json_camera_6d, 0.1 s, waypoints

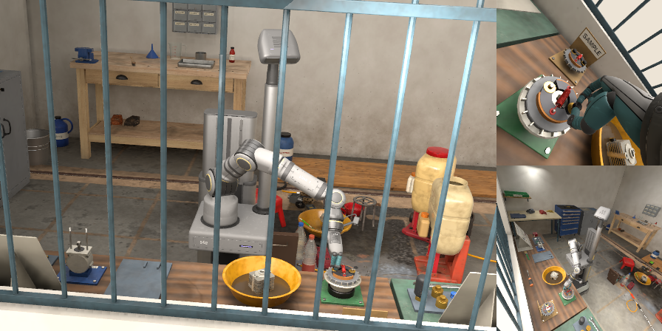R 272 324 1752, -5 94 35, -7 35 -94, 4, tips 15 26 90, 15 49 92, 6 37 53. Base. Camera 1796, 5 -93 -35
{"arm": {"position": [0.272, 0.324, 1.752], "rotation": [0.996, 0.073, -0.051, -0.073, 0.347, -0.935], "gripper": 0.004, "thumb": [0.015, 0.026, 0.090], "index": [0.015, 0.049, 0.092], "middle": [0.006, 0.037, 0.053]}, "base": [0.000, 0.000, 0.000]}

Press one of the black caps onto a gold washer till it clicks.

{"arm": {"position": [0.272, 0.327, 1.754], "rotation": [0.996, 0.074, -0.050, -0.073, 0.347, -0.935], "gripper": 0.000, "thumb": [0.015, 0.032, 0.088], "index": [0.016, 0.042, 0.088], "middle": [0.006, 0.037, 0.053]}, "base": [0.000, 0.000, 0.001]}
